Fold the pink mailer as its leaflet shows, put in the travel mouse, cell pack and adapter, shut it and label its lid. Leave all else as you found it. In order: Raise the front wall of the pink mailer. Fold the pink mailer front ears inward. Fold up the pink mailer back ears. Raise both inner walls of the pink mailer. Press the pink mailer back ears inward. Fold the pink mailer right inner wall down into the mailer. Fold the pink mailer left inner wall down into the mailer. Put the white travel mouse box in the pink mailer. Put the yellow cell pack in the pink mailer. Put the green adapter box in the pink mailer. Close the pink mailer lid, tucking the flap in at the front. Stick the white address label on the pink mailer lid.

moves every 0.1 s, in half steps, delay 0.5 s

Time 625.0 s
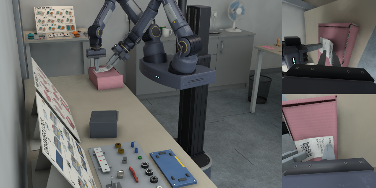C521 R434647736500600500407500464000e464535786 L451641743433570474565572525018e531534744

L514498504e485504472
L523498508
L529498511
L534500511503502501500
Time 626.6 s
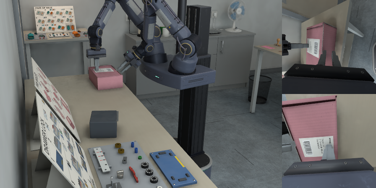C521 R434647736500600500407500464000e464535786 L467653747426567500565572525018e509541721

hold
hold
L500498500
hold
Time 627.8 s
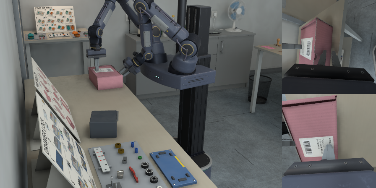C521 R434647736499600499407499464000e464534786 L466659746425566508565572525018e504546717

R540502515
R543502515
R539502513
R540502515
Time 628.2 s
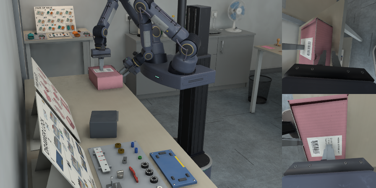C521 R441647739500600499407500464000e467532787 L466658746425565508565572525018e504546717

R540502515
R535502513
R523502508
hold
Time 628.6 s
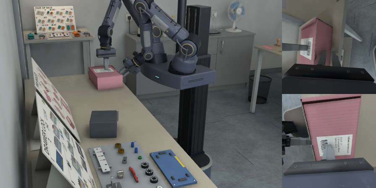C521 R448647742500600499407499464000e470530789 L466658746425565508565572525018e504546717

hold
hold
R502476499 L511488503
R503450501500500500510 L523474505499498498506
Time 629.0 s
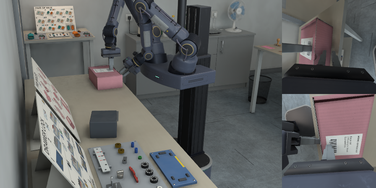C521 R455647745500600499407500464000e473528791 L466658746425565508565572525018e504546717

R497426511497500499500 L537450493496496497500
R492418523495500498520 L543432474493492495513
R482418537494500497500 L539424454489488492500e597416477
R477428549494500497520 L533428443488486491518e604422470
R468440558494500497500 L525432438491488491500e603436459
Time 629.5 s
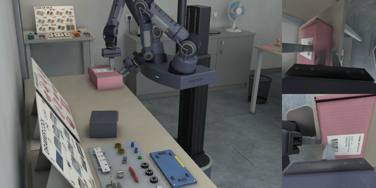C521 R455645745500600500407500464000e476526794 L467657746425565508565572525018e506544718

R463450566494500497510 L520434432491488491507
R459456570494500497500 L517436427489486492500
R462460571492500498510 L515438428489486492506
R462462571493500499500 L513440429489488492500
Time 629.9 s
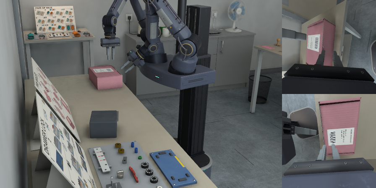C521 R454631749501600497407500464020e484523804 L474646742427568501566571525031e519532715

R463464566495500498500 L512444434489490492500
R476476543 L510462456493492495500
R490490519 L506482481
R498496505500500500500
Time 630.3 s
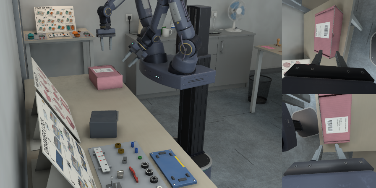C521 R446620762504600491407501464040e493521814 L478632728431572490568568526044e540520706

hold
L502500499
hold
hold
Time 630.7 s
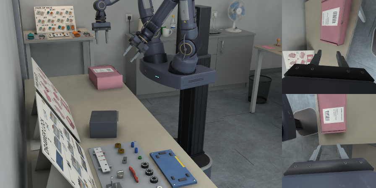C521 R439613775505599487407500464050e497521817 L480621715436574480569567527050e556517696

hold
R504500498
hold
hold
hold
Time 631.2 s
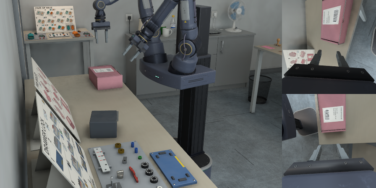C521 R438613776505599487407500464050e498521817 L480621715436574480569567527050e556517696

hold
hold
hold
hold
hold
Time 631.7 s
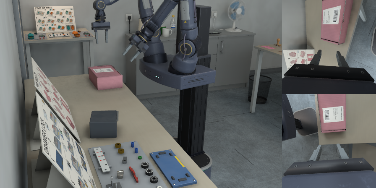C521 R438613775505599487407500464050e497521817 L480621715436574480569567527050e556517696

hold
hold
hold
hold
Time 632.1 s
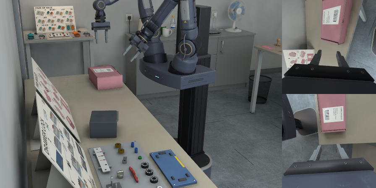C521 R438613775505599487407500464050e497521817 L480621715436574480569567527050e556517696

hold
hold
hold
hold
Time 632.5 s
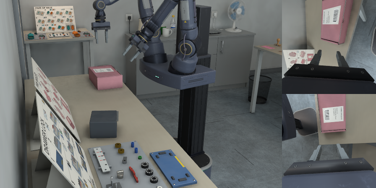C521 R438613775505599487407500464050e497521817 L480621715436574480569567527050e556517696

done
